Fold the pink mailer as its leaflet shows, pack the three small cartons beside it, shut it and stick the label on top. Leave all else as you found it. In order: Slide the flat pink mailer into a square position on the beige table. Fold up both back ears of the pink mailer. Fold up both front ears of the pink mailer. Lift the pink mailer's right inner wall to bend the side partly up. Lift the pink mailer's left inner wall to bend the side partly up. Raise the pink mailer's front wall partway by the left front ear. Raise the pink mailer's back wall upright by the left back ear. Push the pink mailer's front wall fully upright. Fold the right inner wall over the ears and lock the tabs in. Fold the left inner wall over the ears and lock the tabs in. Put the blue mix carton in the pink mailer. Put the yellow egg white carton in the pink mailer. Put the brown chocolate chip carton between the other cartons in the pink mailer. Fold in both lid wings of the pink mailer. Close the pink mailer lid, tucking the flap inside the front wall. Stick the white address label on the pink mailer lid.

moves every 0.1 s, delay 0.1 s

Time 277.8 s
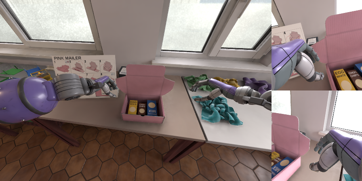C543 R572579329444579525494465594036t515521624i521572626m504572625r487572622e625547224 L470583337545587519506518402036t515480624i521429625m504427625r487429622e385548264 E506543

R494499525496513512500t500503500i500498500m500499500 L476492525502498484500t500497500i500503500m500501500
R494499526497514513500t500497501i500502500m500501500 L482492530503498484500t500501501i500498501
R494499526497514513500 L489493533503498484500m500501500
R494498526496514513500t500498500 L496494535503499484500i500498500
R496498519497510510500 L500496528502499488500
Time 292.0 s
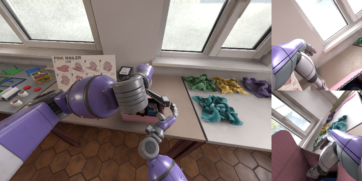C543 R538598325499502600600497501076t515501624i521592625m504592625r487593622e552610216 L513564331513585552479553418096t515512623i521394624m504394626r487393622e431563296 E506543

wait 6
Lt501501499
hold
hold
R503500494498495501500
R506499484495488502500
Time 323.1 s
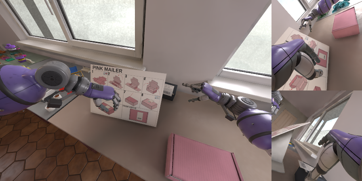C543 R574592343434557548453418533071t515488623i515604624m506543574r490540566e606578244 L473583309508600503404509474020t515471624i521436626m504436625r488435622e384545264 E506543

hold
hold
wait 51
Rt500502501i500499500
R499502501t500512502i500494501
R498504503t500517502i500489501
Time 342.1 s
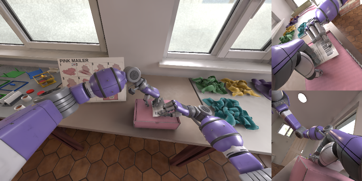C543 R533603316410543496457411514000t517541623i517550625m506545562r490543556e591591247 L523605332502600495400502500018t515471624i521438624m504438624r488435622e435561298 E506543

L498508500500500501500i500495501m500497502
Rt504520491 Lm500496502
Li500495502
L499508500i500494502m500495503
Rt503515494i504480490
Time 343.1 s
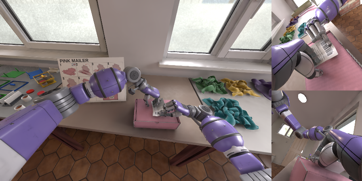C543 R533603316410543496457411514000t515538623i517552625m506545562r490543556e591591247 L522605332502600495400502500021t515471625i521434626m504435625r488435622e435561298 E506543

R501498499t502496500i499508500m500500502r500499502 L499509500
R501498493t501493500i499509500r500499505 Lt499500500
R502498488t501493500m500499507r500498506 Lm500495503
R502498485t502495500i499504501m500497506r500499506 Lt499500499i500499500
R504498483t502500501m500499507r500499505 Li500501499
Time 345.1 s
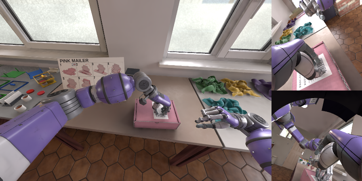C543 R565588295410543496457411514007t515531624i515562626m506543574r490540566e606585226 L533606319502600495400502500020t515471624i521435626m504436625r488435622e439563299 E506543

hold
R500500501 Lm500498501
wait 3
R500500502 Lt501502501m501498502
R500501503
Lm500497502
hold
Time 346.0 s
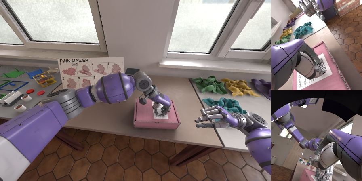C543 R565588295410543496457411514007t515531624i515562626m506543574r490540566e606585227 L533606319501600495400501500020t515470625i521435626m504436625r488435622e439563299 E506543

Lt500502500
hold
L499503500m500496502
L498494500t500502500
L499490507m500496502
L500492519t500499500m500499500
L501498527m500502499
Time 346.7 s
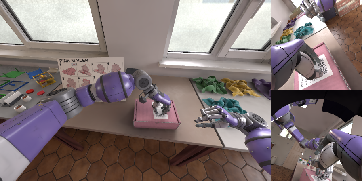C543 R565588295410543496457411514007t515531624i515562626m506543574r490540566e606585227 L533603320501600495400501500023t515472624i521435626m504433627r488435622e439562299 E506543

L501500531
L501501524m500502499
L501504512e505497501
L500508504e502500500
L500512501e500504498
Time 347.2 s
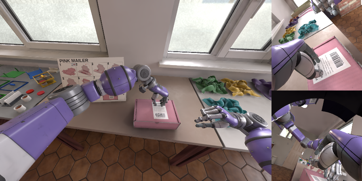C543 R565588295410543496457411514007t515531624i515562626m506543574r490540566e606585227 L533604332501600495400501500021t515471624i521435626m504435625r488435622e445560300 E506543

L500512500
hold
hold
hold
Rt500494501i500506500 L498499485t499506500i500494500m500492501r500494500
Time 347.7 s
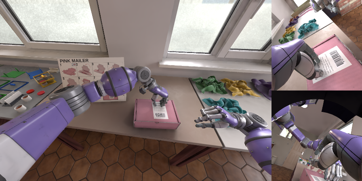C543 R565588295410543496457411514007t515531624i515562626m506543574r490540566e606585227 L533605333501600495400501500021t516472624i521435626m504436625r488435622e445561301 E506543

Rt500489501i500512500 L497490472t499513500i500489500m500487501r500490500
Rt500484500i500516499 L495480468t500518500i500485500m500481500r500489500
R500499499t500483500i500518500 L490475471t500515500i500485500m500484500r500488500
Rt500487500 L476475482m500491500r500488500
L460475492m500497500e462487494
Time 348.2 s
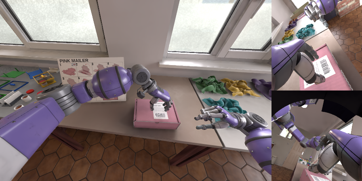C543 R565588295410543496457411514035t515513625i515582626m506543574r490540566e606585227 L530597319501600495400501500058t515490625i521417626m504415626r488420622e437559300 E506543

L453474496e457485491
L452473497e459485489
L452473497e460486486
L456475497e465487485
L471484498
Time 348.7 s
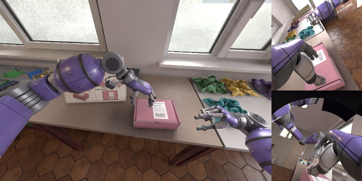C543 R565588295410543496457411514042t515508625i515585626m506543574r490540566e606585226 L505582316502600495400502500062t515492624i521415626m504414625r487414622e416552294 E506543

hold
L500500501
L501500501
hold
hold
hold
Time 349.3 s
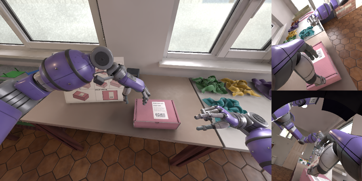C543 R565588295410543496457411514042t515508625i515585626m506543574r490540566e606585226 L500580316501600495400501500062t515492624i521415626m504414625r487414622e410550291 E506543

R500500499
hold
hold
hold
hold
hold
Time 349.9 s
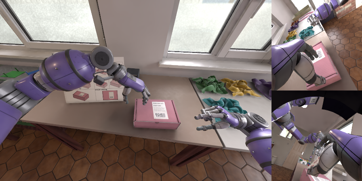C543 R565588295410543496457411514042t515508625i515585626m506543574r490540566e606585226 L500580316501600495400501500062t515492624i521415626m504414625r487414622e410550291 E506543

hold
hold
hold
hold
hold
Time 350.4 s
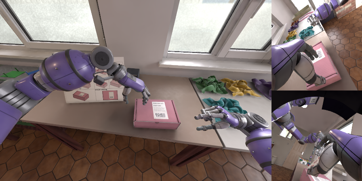C543 R565588295410543496457411514042t515508625i515585626m506543574r490540566e606585226 L500580316501600495400501500062t515492624i521415626m504414625r487414622e410550291 E506543

done
